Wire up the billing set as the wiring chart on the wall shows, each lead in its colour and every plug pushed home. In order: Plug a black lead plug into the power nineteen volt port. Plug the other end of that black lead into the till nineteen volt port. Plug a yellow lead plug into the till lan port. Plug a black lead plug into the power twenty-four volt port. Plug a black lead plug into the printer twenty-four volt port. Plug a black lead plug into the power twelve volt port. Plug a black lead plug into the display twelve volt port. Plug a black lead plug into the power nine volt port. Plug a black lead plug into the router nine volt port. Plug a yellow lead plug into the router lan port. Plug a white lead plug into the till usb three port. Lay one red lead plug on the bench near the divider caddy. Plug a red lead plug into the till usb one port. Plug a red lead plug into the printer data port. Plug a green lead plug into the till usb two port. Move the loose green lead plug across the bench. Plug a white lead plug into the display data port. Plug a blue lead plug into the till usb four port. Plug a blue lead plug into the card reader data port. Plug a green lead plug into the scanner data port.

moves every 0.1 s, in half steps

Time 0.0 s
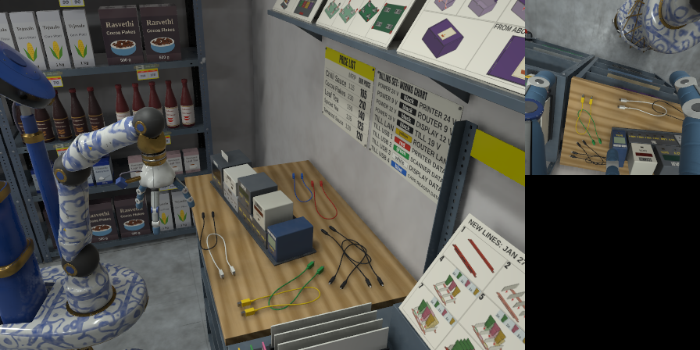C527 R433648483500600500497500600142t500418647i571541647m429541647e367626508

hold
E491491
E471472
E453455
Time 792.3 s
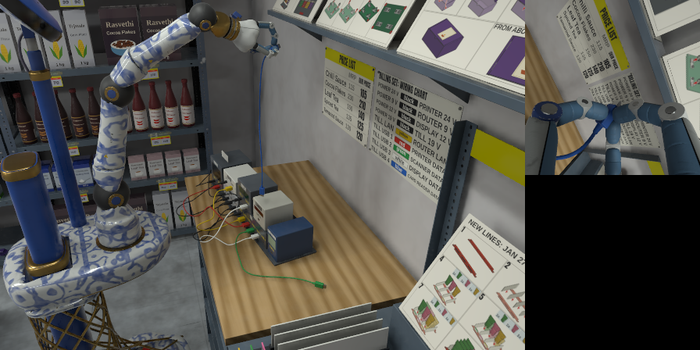C527 R511559573578541547562454436009t500485633i508504631m489507633e396581543

R501500489500502500500
R501500476499504502500
R503500463499508502500
R503500457499510502500
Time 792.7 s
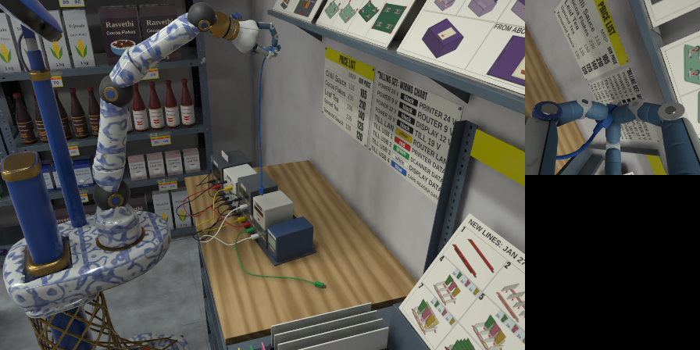C527 R511559568580541544560454434009t500485633i508504631m489507633e395581542

R502502450498510504500
R503502444498512504500
R505502440498512504500
R503500439498512504500
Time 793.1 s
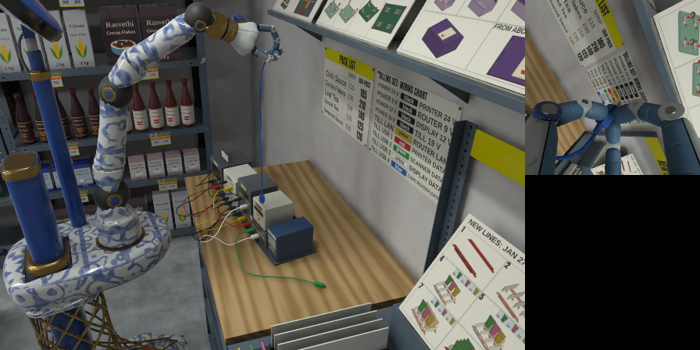C527 R512560556582544537555455430009t500485633i508504631m489507633e396581541

R504502442499512502500
R506504443499514502500
R507506441498512504500
R510508443498512504500
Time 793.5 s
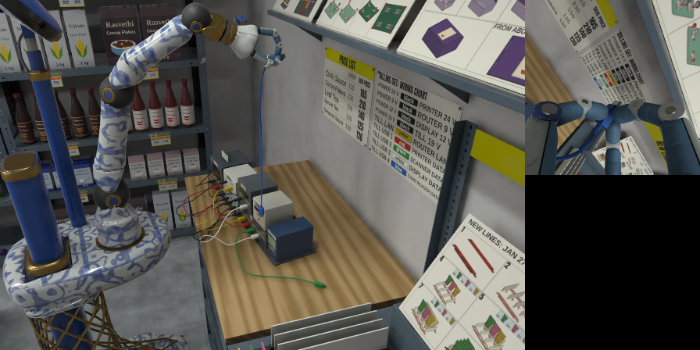C527 R513561543584546529550455426009t500485633i508504631m489507633e397582539

R513512442498512504500
R511512445498512504500
R513516446498512504500
R518520446499512502500
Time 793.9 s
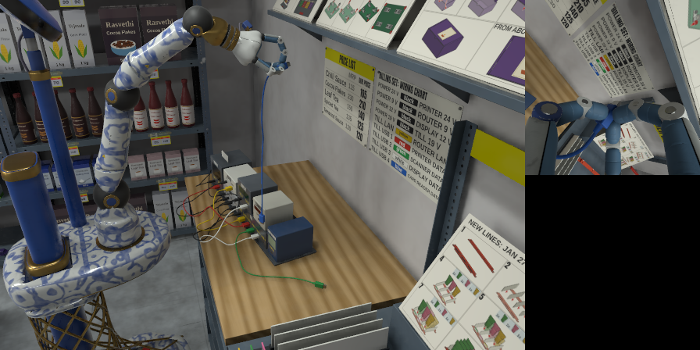C527 R516564530585548521544456422009t500485633i508504631m489507633e401583538

R519520447501510503500
R519522447500510504500
R521526448498510504500
R522524451499510502500
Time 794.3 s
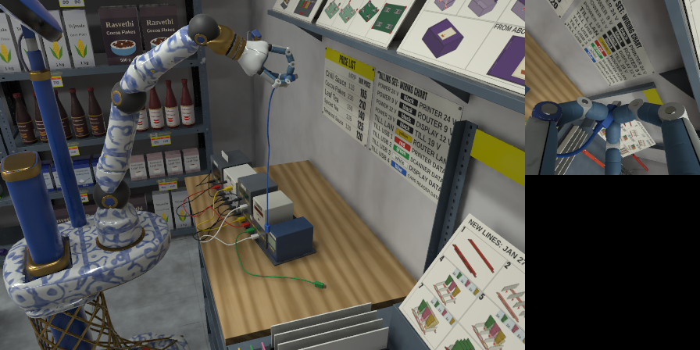C527 R520568519585550515540457419009t500485633i508504631m489507633e406584537

R519526452499510502500
R519530453498510504500
R518534455498508504500
R519536458499508502500
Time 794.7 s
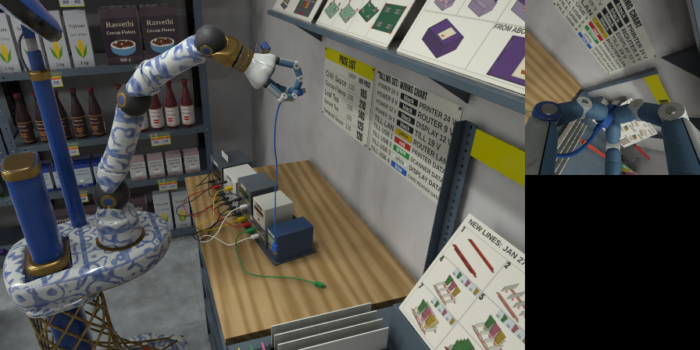C527 R524576507585552509535457417009t500485633i508504631m489507633e410586535

R517540461501508503500
R513544464500506504500
R512548466498504504500
R512550470499504502500
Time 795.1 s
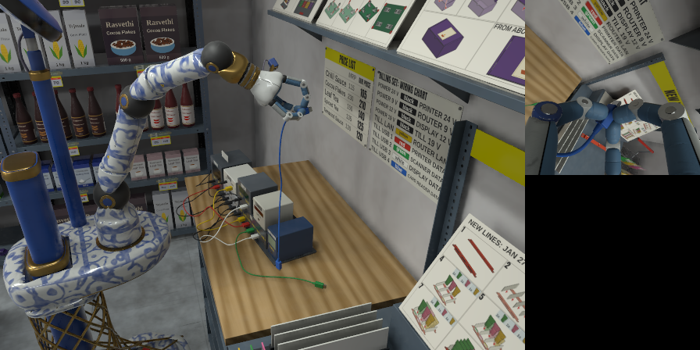C527 R527586499584554505532458415009t500485633i508504631m489507633e412586534

R511552474501504503500
R509554478500502504500
R509552478498502504500
R508546479
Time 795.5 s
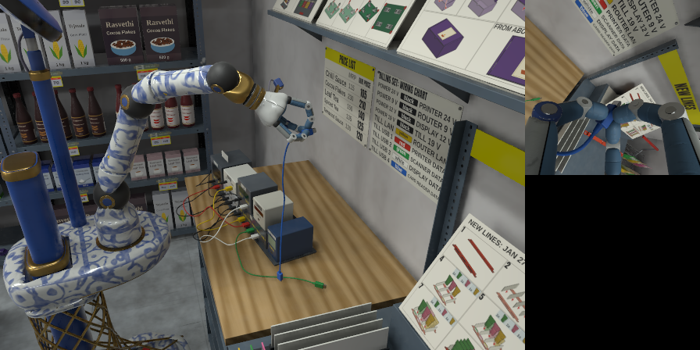C527 R529596494583556504532459415009t500485633i508504631m489507633e412587534

R506538483499502502500
R504528487501502503500e511504505
R503514495e509504504
hold
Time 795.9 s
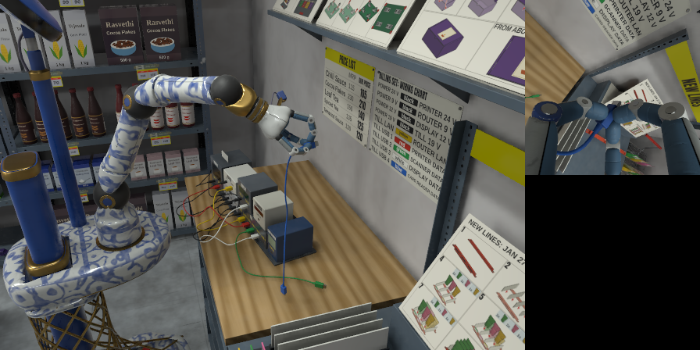C527 R531604491582557503531459414009t500485633i508504631m489507633e414587534

hold
hold
R500500500
hold
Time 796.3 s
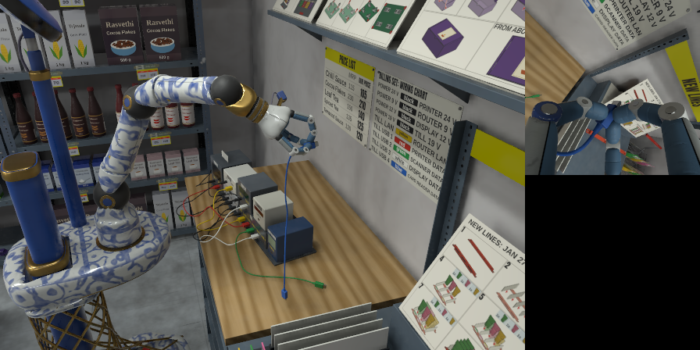C527 R531604491582557503531459414009t500485633i508504631m489507633e414587534

hold
hold
hold
hold
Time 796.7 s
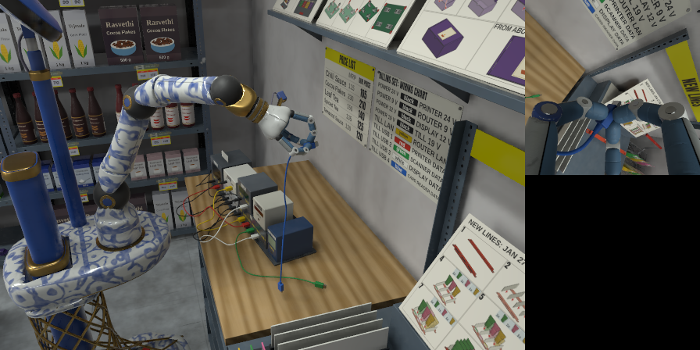C527 R531604491582557503531459414009t500485633i508504631m489507633e414587534

hold
hold
hold
hold
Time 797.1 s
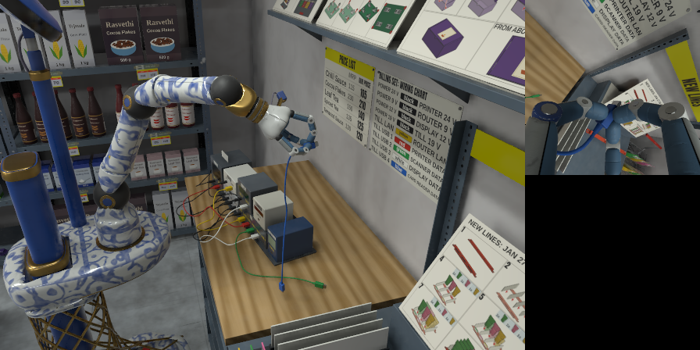C527 R531604491582557503531459414009t500485633i508504631m489507633e414587534

hold
hold
hold
hold
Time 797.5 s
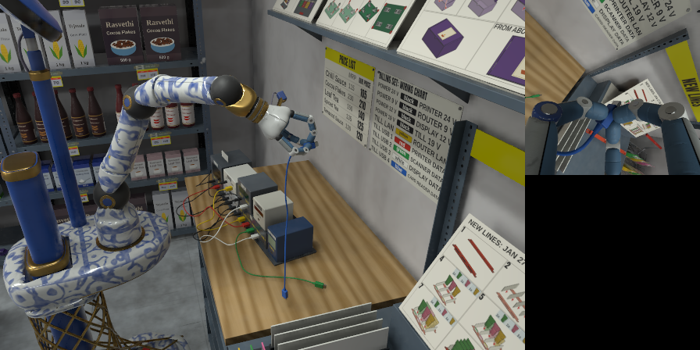C527 R531604491582557503531459414009t500485633i508504631m489507633e414587534

hold
hold
hold
hold
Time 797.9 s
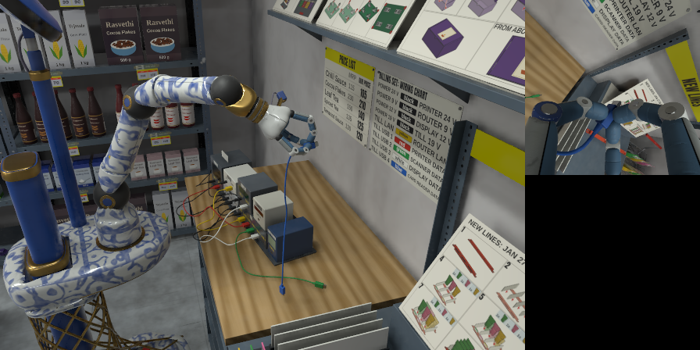C527 R531604491582557503531459414009t500485633i508504631m489507633e414587534

hold
hold
hold
hold
